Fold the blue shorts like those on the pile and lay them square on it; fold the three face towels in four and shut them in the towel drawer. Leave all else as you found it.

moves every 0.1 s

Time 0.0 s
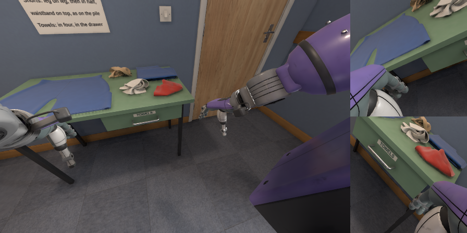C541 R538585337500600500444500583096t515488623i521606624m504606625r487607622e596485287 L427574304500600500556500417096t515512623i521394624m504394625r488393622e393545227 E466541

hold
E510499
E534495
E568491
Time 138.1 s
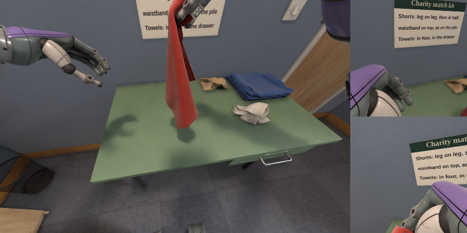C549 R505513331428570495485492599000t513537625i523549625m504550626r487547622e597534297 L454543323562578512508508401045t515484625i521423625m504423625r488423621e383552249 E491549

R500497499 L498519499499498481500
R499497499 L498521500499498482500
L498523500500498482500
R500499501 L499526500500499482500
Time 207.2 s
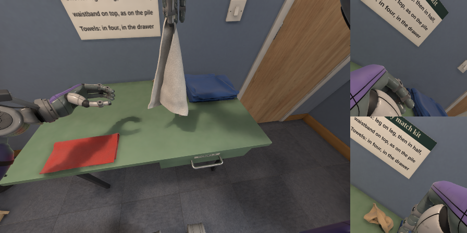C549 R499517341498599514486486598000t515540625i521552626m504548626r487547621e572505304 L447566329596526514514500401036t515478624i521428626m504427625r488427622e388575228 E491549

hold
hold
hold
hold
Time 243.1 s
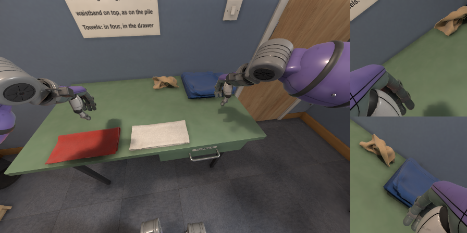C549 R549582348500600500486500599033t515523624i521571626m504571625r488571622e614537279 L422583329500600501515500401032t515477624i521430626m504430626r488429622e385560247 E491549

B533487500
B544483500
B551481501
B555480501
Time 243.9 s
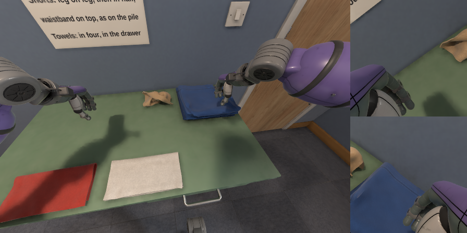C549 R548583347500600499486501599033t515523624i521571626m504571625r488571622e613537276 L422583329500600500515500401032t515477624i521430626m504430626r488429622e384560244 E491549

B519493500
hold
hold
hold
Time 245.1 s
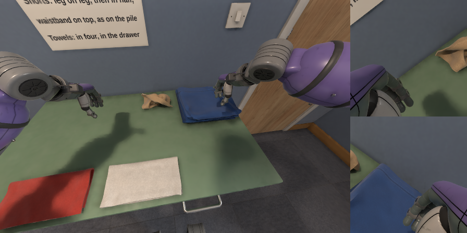C549 R549583347500600500486500599033t515523624i521571626m504571625r488571622e614537279 L428583334500600500510500401045t515483624i521423626m504423626r488422622e388562252 E491549

L526502519500506500500
L526502519500506500500
L526502519501506500500
L526503519501506500500
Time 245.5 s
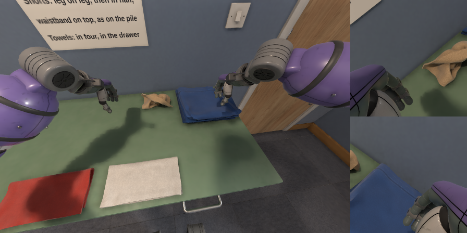C549 R548583347500600500486500599033t515523624i521571626m504571625r488571622e614537279 L440584342500600500501500400050t515486624i521421626m504421626r488420622e395565262 E491549

L527503519500506500500
L526504519500506500500
L526504519501506500500
L526505518501506500500
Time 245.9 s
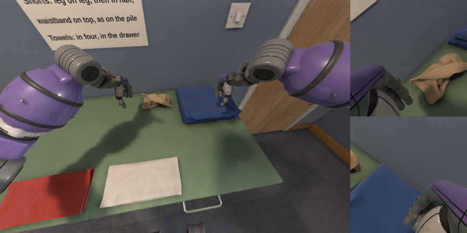C549 R548583347500600500486500599033t515523624i521571626m504571625r488571622e614537279 L452586350500600500492500400050t515486624i521421626m504421626r488420622e404566271 E491549

L526505518500506500500
L526505517500506500500
L526506518501506500500
L526506518501506500500
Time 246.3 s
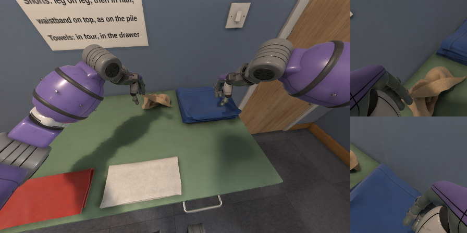C549 R548583347500600500486500599033t515523624i521571626m504571625r488571622e614537279 L463588358500600500482500402050t515486624i521421626m504421626r488420622e413567279 E491549

L526506517500506500500
L526507517500506500500e519496514
L527508517501507500500e520496513
L526509517501506500500e521497512
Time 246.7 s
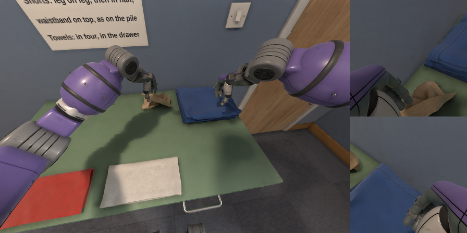C549 R548583347500600500486500599033t515523624i521571626m504571625r488571622e614537279 L475591365500600500473500404050t515486624i521421626m504421626r488420622e423565285 E491549

L525510516501506500500
L525512515500506500500
L524514515500506499500
L522517514501505499500
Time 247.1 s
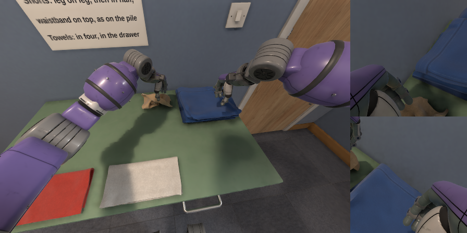C549 R548583347500600500486500599033t515523624i521571626m504571625r488571622e614537279 L486597372500600499464499407050t515486624i521421626m504421626r488420622e433564290 E491549

L518523511501504500500
L512527508
L507531504500501500500
L503531502
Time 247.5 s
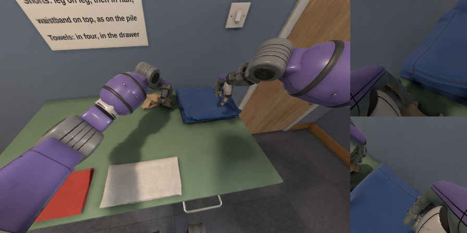C549 R548583347500600500486500599033t515523624i521571626m504571625r488571622e614537279 L490609375500600499461499408050t515486624i521421626m504421626r488420622e441566291 E491549

L501526501
L500519501501500500500
L500510500
L499507499r500499500
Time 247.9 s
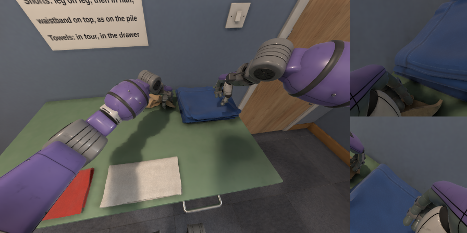C549 R548582347500600500486500599033t515523624i521571626m504571625r488571622e614537279 L491614376500600501461501408050t515486624i521421626m504421625r488421621e442569290 E491549

hold
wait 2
Lt500497500i500502500m500502500r499501501
Lt500495500i500505500m500505500r500504501
Lt500495500i500505500
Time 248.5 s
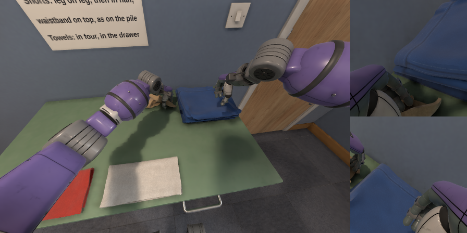C549 R548583347500600500486500599033t515523624i521571626m504571625r488571622e614537279 L491614376500600502461502408044t515483624i521424626m504423625r488423621e442569289 E491549

Lt500495500i500505500m500505500r500504501
Lt500496500i500506500m500505500r500505500
Lt500496500i500506500m500505500
Lt500496500i500506500m500505500r500504500
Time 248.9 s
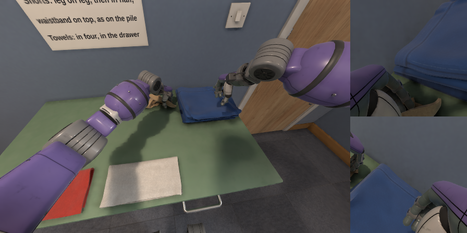C549 R548583347500600500486500599033t515523624i521571626m504571625r488571622e614537279 L491614376500600502461502408034t515478624i521431626m504429625r488427621e442569289 E491549

Lt500496500i500506500m500505500r500504501
Lt500496500i500506500m500505500
Lt500495500i500506500m500505500r500504501
Lt500495500i500506500m500505500r500504500
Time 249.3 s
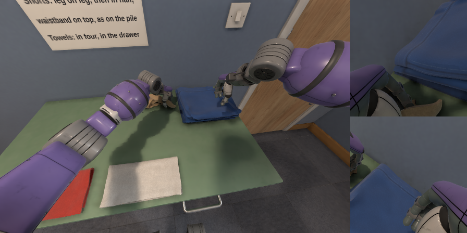C549 R548583347500600500486500599033t515523624i521571626m504571625r488571622e614537279 L491614376500600502461502408023t515473625i521438626m504433625r488431621e442569289 E491549

Lt500495500i500506500m500505500r500504500
Lt500495500i500506500m500505500r500504500
Lt500495500i500506500m500505500
Lt500495500i500507500m500505500r500503501
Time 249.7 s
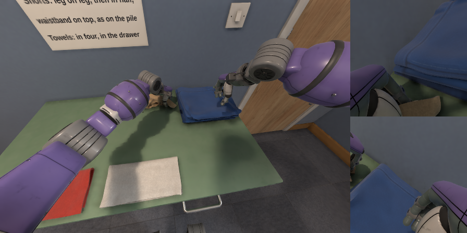C549 R548583347500600500486500599033t515523624i521571626m504571625r488571622e614537279 L491614376500600502461501408011t515467625i521445626m504439625r488436620e442569289 E491549

Lt500495500i500507499m500505500r500503501
Lt500495500i500508498m500505500
Lt500495500m500505500r500503501
Lt500493500m500505500r499503501
